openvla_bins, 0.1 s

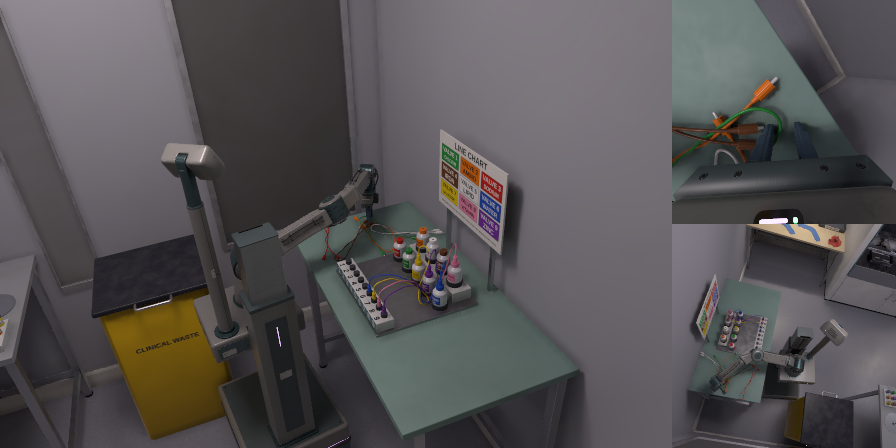R 152 -35 2467, 8 85 53, 21 -53 82, 28. Base. Camera 1295, -9 -85 -53

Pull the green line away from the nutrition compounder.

128 127 127 128 128 128 66 128 128 128
